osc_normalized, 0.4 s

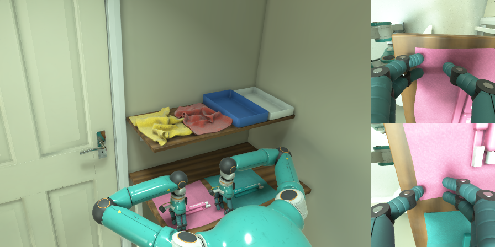R 373 -133 21, -1 1 -100, 100 -5 -1, 26, tips 0 -22 145, 12 21 147, -12 21 146. L 386 100 21, 0 1 -100, 100 -4 0, 27, tips 0 22 146, 12 -21 147, -12 -21 147. Base. Camera -562 653 1069, 76 -46 -46, -50 -86 4

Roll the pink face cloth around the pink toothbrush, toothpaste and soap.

[0.002, 0.002, -0.025, 0.000, 0.000, 0.000, 0.59, 0.000, 0.000, 0.000, 0.000, 0.000, 0.000, 0.000, 0.000, 0.000, 0.000, 0.002, -0.021, 0.000, 0.000, 0.000, 0.58, 0.000, 0.000, 0.000, 0.000, 0.000, 0.000, 0.000, 0.000, 0.000, 0.000, 0.000, 0.000]
